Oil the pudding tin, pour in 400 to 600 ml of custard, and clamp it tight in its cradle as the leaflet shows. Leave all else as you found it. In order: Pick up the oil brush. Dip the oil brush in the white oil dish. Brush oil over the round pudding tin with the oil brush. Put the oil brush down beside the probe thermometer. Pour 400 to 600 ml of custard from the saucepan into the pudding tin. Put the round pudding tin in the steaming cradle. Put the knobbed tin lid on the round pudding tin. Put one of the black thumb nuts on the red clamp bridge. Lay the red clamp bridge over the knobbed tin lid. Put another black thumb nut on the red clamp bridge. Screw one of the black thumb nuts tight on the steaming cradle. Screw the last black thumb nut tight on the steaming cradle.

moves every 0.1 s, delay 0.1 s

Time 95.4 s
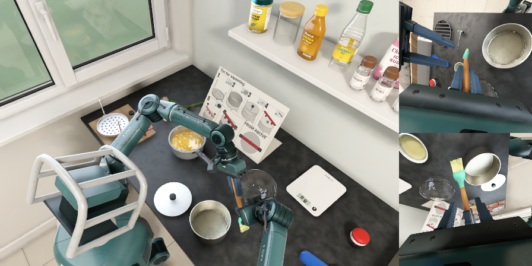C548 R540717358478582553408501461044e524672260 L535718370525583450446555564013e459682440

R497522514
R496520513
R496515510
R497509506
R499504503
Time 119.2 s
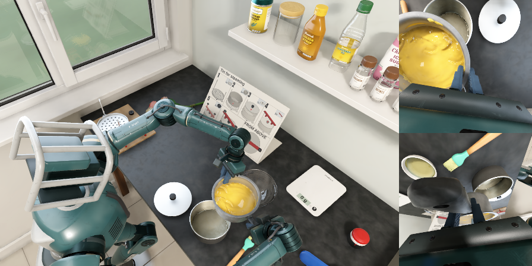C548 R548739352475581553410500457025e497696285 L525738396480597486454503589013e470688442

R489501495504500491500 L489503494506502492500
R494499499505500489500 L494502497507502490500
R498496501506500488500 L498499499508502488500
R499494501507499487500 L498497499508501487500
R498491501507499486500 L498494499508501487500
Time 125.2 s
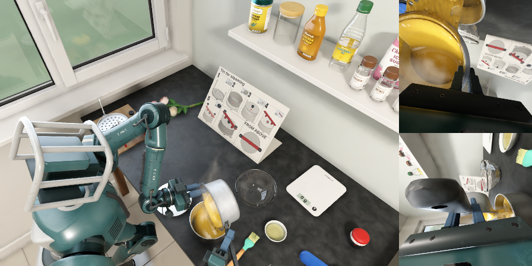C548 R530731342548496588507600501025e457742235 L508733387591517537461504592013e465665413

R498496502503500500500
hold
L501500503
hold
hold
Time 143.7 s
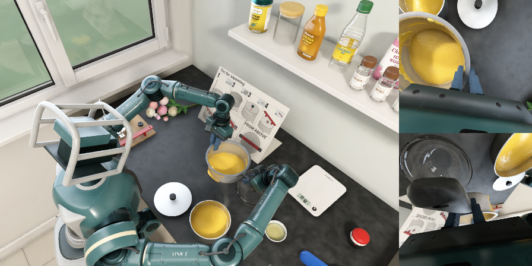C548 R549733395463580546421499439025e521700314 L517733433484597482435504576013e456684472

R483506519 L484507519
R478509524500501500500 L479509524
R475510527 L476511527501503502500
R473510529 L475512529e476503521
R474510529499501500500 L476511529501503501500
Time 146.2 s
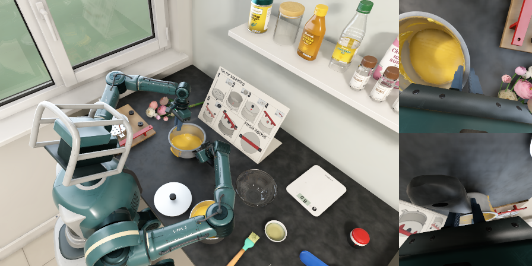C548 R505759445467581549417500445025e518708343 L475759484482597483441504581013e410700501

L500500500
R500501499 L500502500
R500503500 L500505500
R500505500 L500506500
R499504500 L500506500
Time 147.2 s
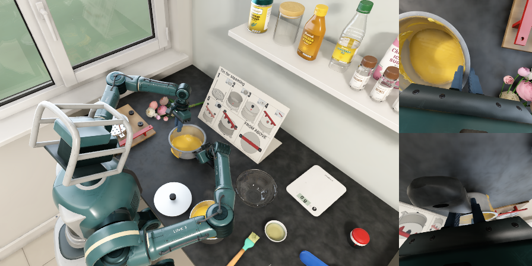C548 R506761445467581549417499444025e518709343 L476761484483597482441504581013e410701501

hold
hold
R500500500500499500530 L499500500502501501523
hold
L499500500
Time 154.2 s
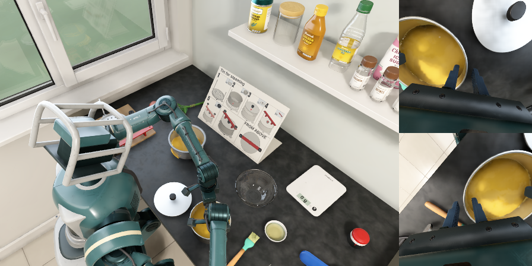C548 R517762348500600500481500598030e507713274 L509763386500600500482500598030e471691450

hold
R500500500
hold
hold
hold
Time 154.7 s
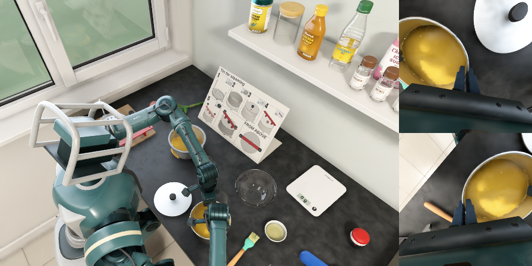C548 R517762349500600501481499598004e508713274 L509763385500600499482501598004e471691449

R501500497498501500500
hold
hold
R501499497 L499498503
R501497497 L499496503
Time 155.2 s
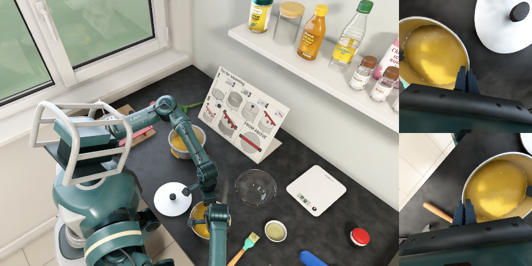C548 R517762349500600502481497598003e507713274 L509763385500600497481503598004e471692450

R501491497 L499490503
R502484497 L499484503
R502476497 L500476503
R501470497 L499470503503501500500
R501466497e503484505 L499465504
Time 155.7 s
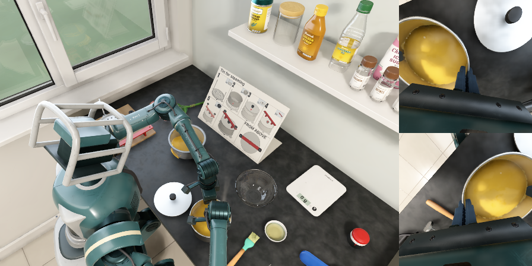C548 R517756349499600503481497598003e507712274 L509757385500600497481503598004e470689450

R501463497 L499463504
R501462497 L499461503e493479495
R501462497 L499462503e492479495
R501466496 L499465503
R501471497e502483507 L499470504
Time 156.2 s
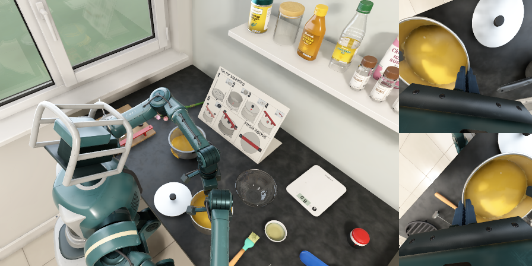C548 R517738349499600503481497598003e508704276 L509739385500600498481502598004e467681450

R501478497e500482505 L499477504
R501486497e500487504 L499485503
R501493496e500492503 L499492503
hold
hold
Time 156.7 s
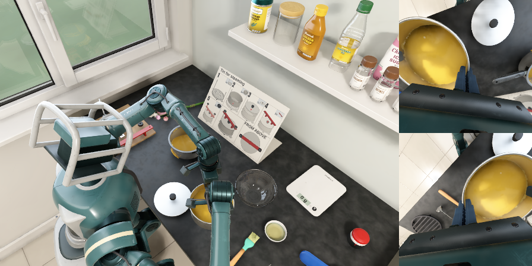C548 R517729349499600503481497598003e508698277 L509730385500600498481502598004e466677449

R501499497
hold
B499502506
B496505516
B493508529
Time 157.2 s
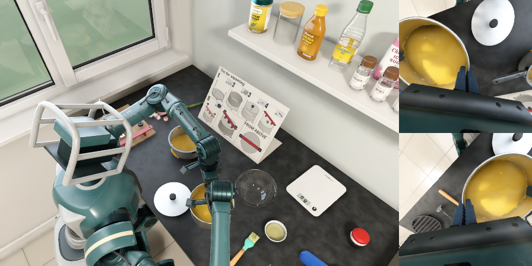C548 R517729350499600503481497598003e508698278 L509729386500600498481502598004e465677449

B491511540
R501499497 B488514550
B486517560
B484519568
B482521575
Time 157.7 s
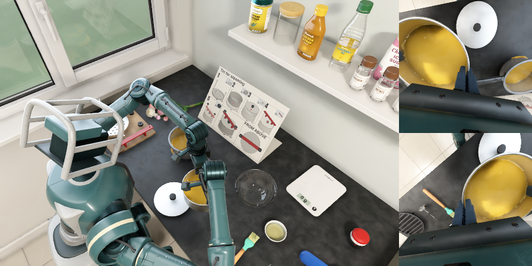C548 R511729369499600503466497594003e514698297 L498730404501600498466502594004e445677460

B481522578
B480523581
L497498503 B480522581
B481522581
B481521579
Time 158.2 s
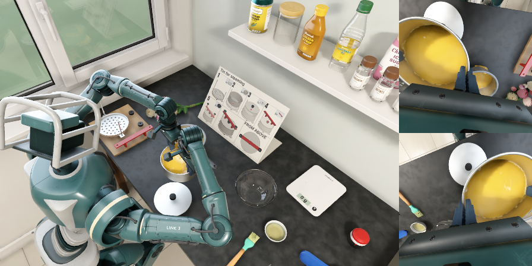C548 R493729403498600502441497581003e515698335 L470729433501600498441503581004e404677471

B482520575
B484519568
B486517560
B488514550
B490511541
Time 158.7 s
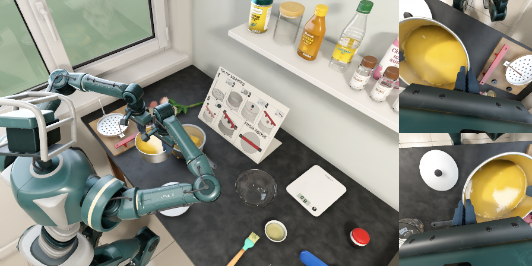C548 R468728428497600502422497563003e508698368 L439729451502600498423503563004e365677471

B494508529
B497505517
hold
R504500498498501497500
hold
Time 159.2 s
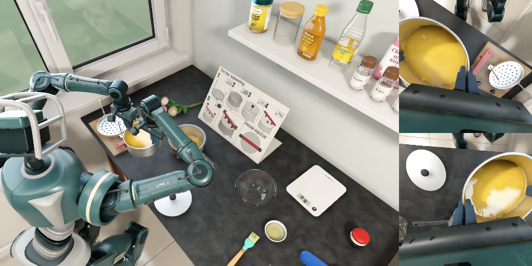C548 R458728436497600502417497555003e503698379 L427729456502600498417503556004e351677469

hold
R503499499
hold
hold
R498498503500500500500 L498498503500500500500
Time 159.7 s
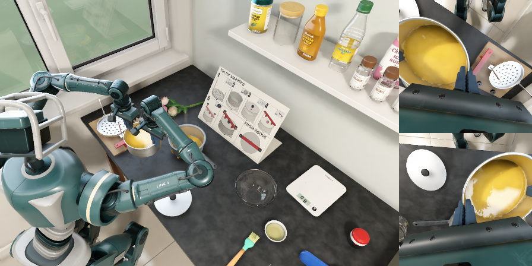C548 R458728436497600502417497555003e503698379 L427729456502600499417502556004e352677469

R495496506 L495496506
R491492513 L491492512
R488488518e491485521 L487488517
R485487524500498499500e488481525 L483486522501499501500
R483488528500497499500e485482529 L481487525501497501500
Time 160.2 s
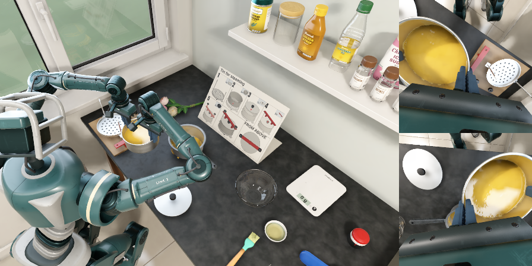C548 R455726440497600502417496555003e501696385 L424727460502600498417503555004e348677471

R482490531500496499500e483487533 L479490527501496501500
R482493533499496499500e482490533 L478493527500495500500
R481496534500495499500 L477496527500495500500
R481499533500495499500e479489529 L478498527501495501500
R481500534500495500500e477486527 L478499527501495501500
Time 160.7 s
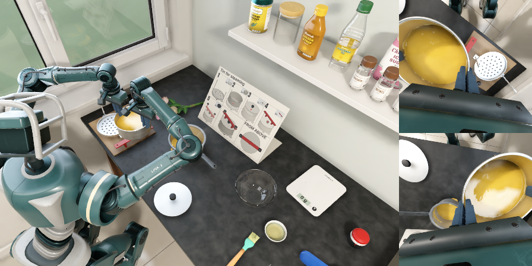C548 R446722456497600501413497549003e493689400 L413723474503600498413504549004e337677474

R481499534500495499500e475488527 L478499527501495501500
R481499533500496499500e474494529 L478499527500496500500
R480499532500497499500e473497528 L479499527500497501500
R482499529500498499500e475498524 L481499525501497501500
R484499525500499499500e477498520 L484499521
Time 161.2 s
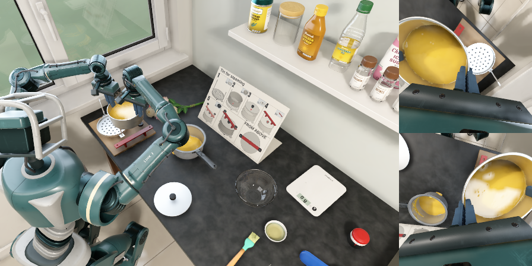C548 R436722474497600501409496541003e480685414 L402723488503600498409503541004e327679476

R488499517e483498514 L489499516
R493499511500500499500e488498509 L494499510
R497499505 L498499504
hold
hold
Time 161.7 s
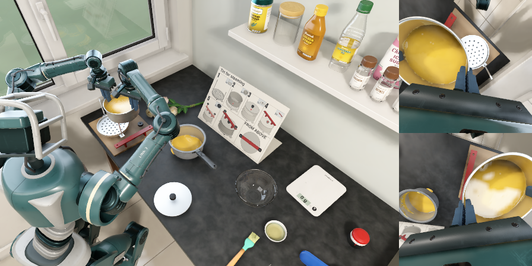C548 R431722482497600501408496539003e473685421 L396723496503600499408503539004e323680477

hold
R495499501 L496498501
R490499504 L491498503
R481499508 L482499507
R475499511 L476499510
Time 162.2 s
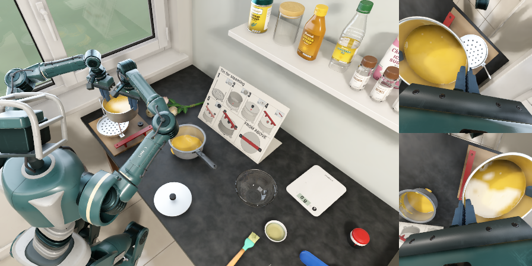C548 R429722483496600502408496539003e471685422 L395723497503600499408503539004e321680477

R470499512 L471499512e478501499
R469499513 L470499513e477501498
R470500513 L471500512e478501497
R474502511 L475502511
R481506508 L482506508
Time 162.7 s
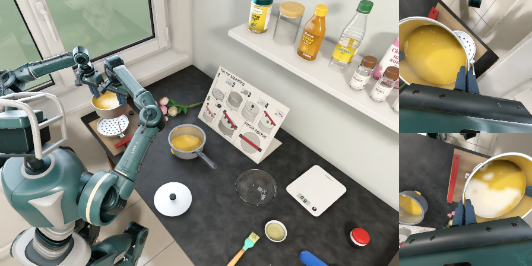C548 R415722490497600501408497539003e458684429 L380723504503600499408503539004e309682477

R489512505 L490511504
R495519502 L496519501
R499524500 L499524500
R500529499 L501529499
R500532500 L501532499
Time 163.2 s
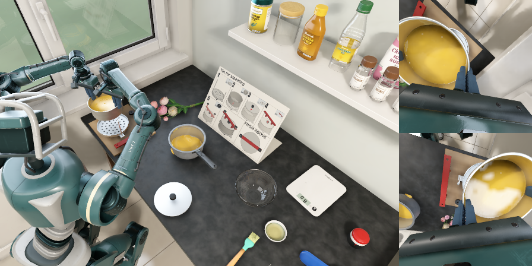C548 R409730492497600502408496539003e455688432 L374731506503600499408503540004e304686477

R500533500 L501533499e499510503
R500531499 L501531499
R500526499 L501527499
R500521499 L501521499
R500514500 L501514499
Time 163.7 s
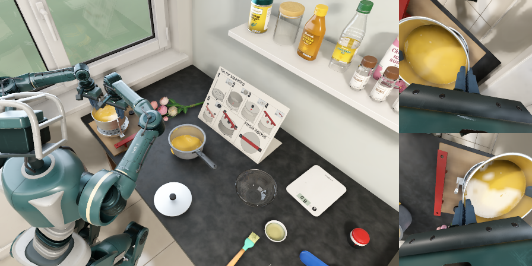C548 R409746492497600502408496539003e458696433 L375747506503600499408503540004e303692479

R500507500 L501508499
hold
R500499499
hold
hold
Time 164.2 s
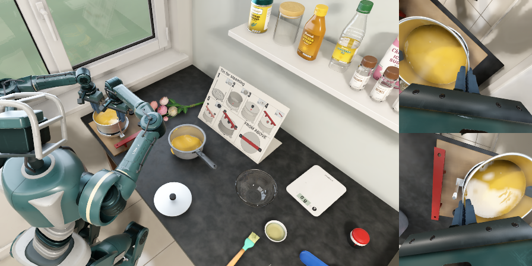C548 R409751492497600501408496539003e458698433 L375752506503600499408503540004e302694479

R500498500
R500500500 L501501499
R500503500 L501503499
R500504500 L501505499
R500504500 L501505499
R500504500 L501505499
R500504500 L500505499
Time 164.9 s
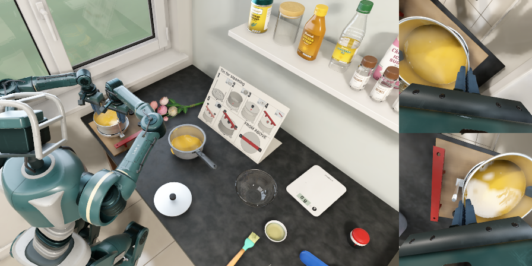C548 R409753492497600501408497539003e458699433 L375754506503600499408503540004e303695479

R500504500 L501505499
R500504500 L501504499
R500504500 L501505499
R500504499 L501504499
R500499500500500500500 L500499500500500500500
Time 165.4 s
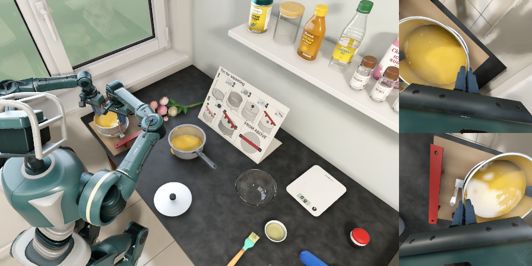C548 R409755492497600501408496539003e458701434 L375756506503600499408503540004e302696480

L500498499
hold
hold
hold
hold
R500500499499501499524 L501500499500501501524
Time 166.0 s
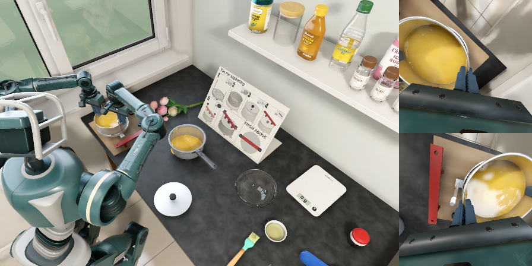C548 R409755492496600502408496539003e459701434 L374756506503600499408504539004e302697480

hold
hold
hold
R500499500 L500500500
R500495500 L500495500
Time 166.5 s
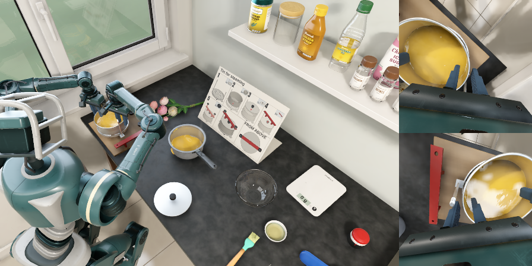C548 R409755492497600501408497540027e458701434 L375756506503600499408503540028e303696480

R500489500 L500489500
R500478500 L500478500
R500469500 L500468500
R500462500 L500462500
R500460500 L500459500
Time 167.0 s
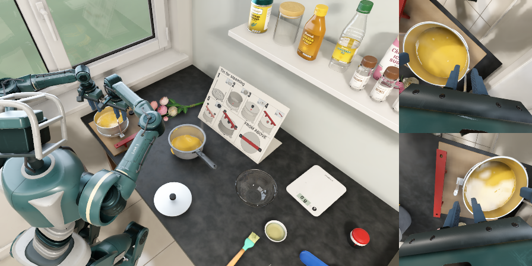C548 R409745492497600501408497540027e457697433 L375746506503600499408503540028e303693479

R500465500 L500466500e504483496
R500474500 L500474500
R500486500 L500487500
L500495500
hold
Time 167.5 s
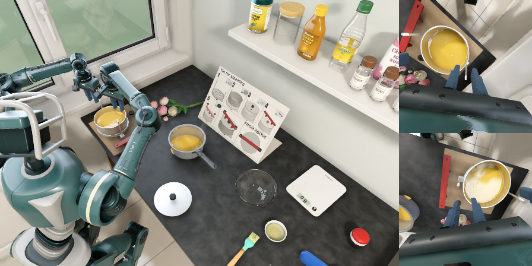C548 R409732492497600501408497540027e455689432 L375732506503600499408503540028e304687477

hold
R505498493500501500519
R510496485
R519491474500503500500
R525488465500505499500
R530487458499506499500
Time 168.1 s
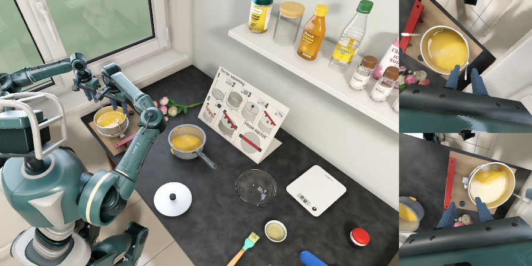C548 R413730486497600501409497542046e462688429 L375732506502600499408503540028e304687477

R532488454499506500500
R533490453499506500500e540495464
R533493453499506499500e537496461
R534497452499506499500e536500458
R534499452499506500500e534504456
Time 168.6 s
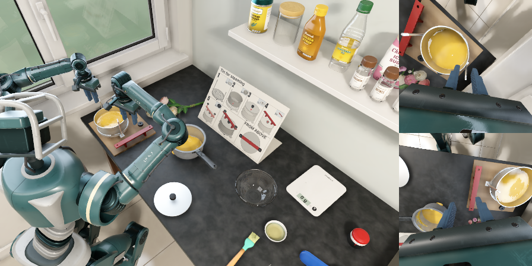C548 R429725463498600501414498551046e483685412 L375733506502600499408503540028e304687477

R534499452499506500500
R533499452498506499500
R534500452498506499500
R534501452499506499500
R532505454499505500500
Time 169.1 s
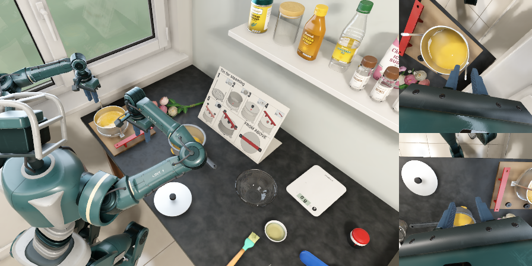C548 R446724439499600500420499560046e498689388 L375732506502600499408503540028e304687477

R531510455499506499500
R528520460499506499500
R526529463499506499500
R525536465499506500500
R524539466499506500500
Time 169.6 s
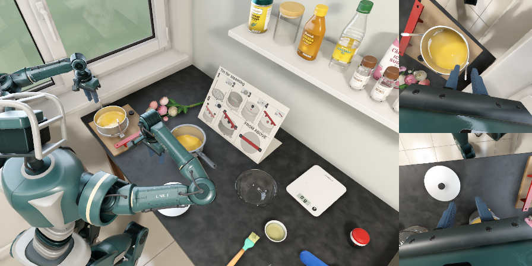C548 R462732417500600500427500568046e505700360 L375732506502600499408503540028e304687477

R522538468499505500500
R520536471499505499500
R516527478500504499500
R510518485500503500500
R505508493
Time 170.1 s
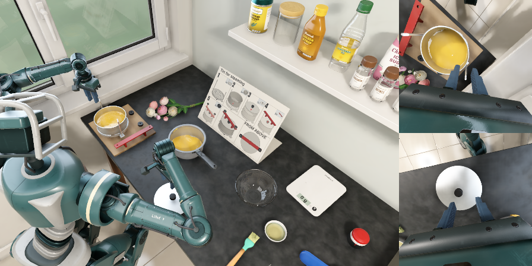C548 R473751401500600499433501574046e500711334 L375732506502600499408503540028e304687477

hold
hold
hold
R501508499
R502517498
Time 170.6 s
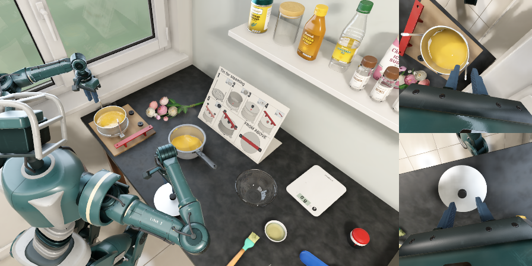C548 R474753399500600499434501575046e499712331 L375732506502600499408503540028e304687477

R502527496e494506489
R503531495501499500500e493506488
R502530496e493505489
R501524497
R501517499
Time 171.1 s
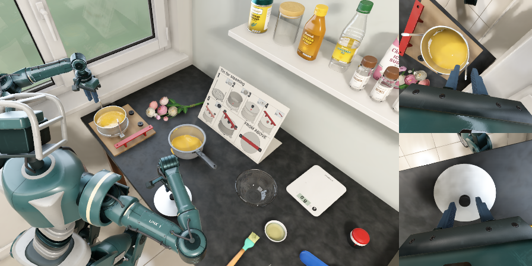C548 R475767397500600500433500575046e497714326 L375732506502600499408503540028e304687477

R501512500
R500506500
hold
hold
R500500500500500500460
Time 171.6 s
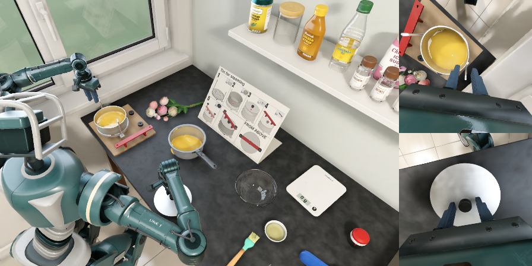C548 R475771397500600500433500575046e496714325 L375732506502600499408503540028e304687477

R500500500500500500460
R500500500500500500460
R500500500500500500464
hold
hold
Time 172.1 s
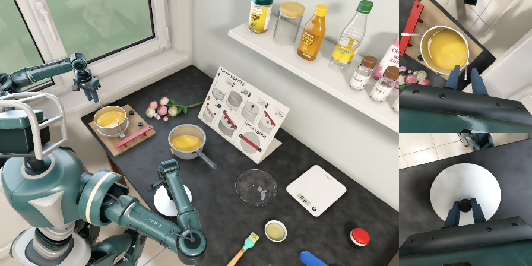C548 R475771397500600500433500575026e496714325 L375732506502600499408503540028e304687477

R500499500
R500496500
R500491500
R500482500
R501474500
R500473500
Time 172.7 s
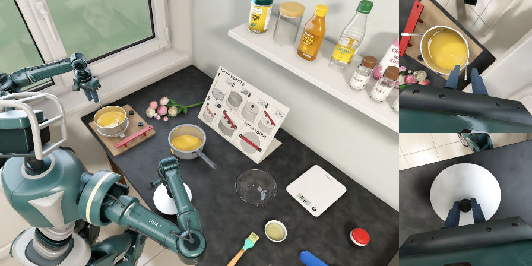C548 R475766397500600500433500575026e496714325 L375732506502600499408503540028e304687477

R500479500
R500488500
hold
hold
hold
R497494504500499500500 L500500492
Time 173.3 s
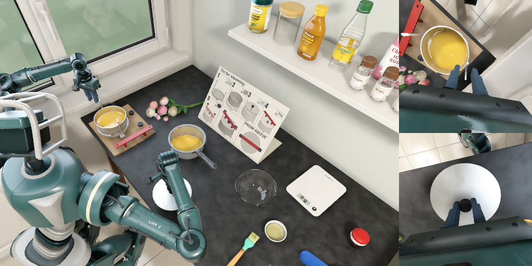C548 R475758397500600500434500575026e497714326 L375732506502600499408503540028e304687477

R493487509500498500500 L500500482
R486476517500496500500 L499499467501500501500
R481467523500494500500 L498499455
R478461527500493500500 L498498447e488492493
R477459529500492500500 L499498443e491490493
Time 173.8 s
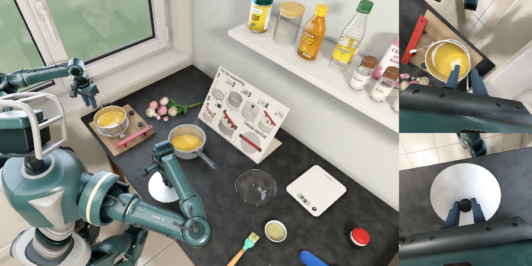C548 R470749403500600500430500571026e502710338 L374732493501600500408501540028e301686476

R475462531500492500500 L499499441500500501500e495491495
R473468533500492500500e502471555 L498499441e499490496
R470478536500493500500e497472556 L498499441e503488495
R468488539500493500500e492477557 L499499442499500501500e507486496
R466495543500492500500e488482559 L499499443e512484496
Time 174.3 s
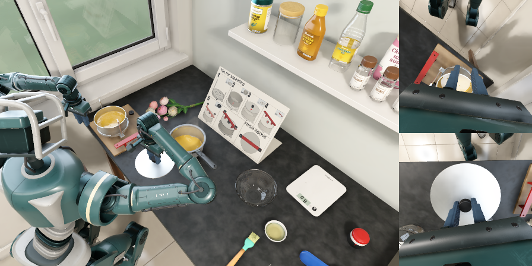C548 R457732420501600500421501561026e505697367 L374732464500600501408500540028e298680473

R465499544500492500500e483485557 L499499448e514483496
R465500544501492501500e479489554 L499499460
R465501544501493501500e476491550 L500499474499501500500
R465501544501493500500 L500499487
R464500545501492500500 L500500495
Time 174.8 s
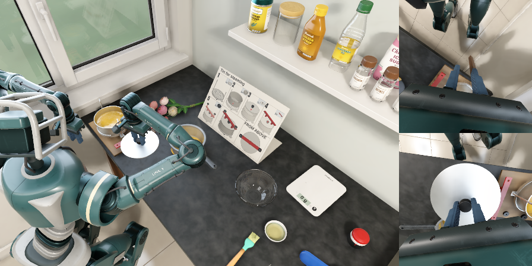C548 R439730442500600499413501549026e495689396 L373731441499600501409499540028e304673471

R464500545501492500500 L500500499500500500500
R465500545501492501500
R466501543501493501500
R469500540501493500500e463497531
R476500531501495500500e470497522
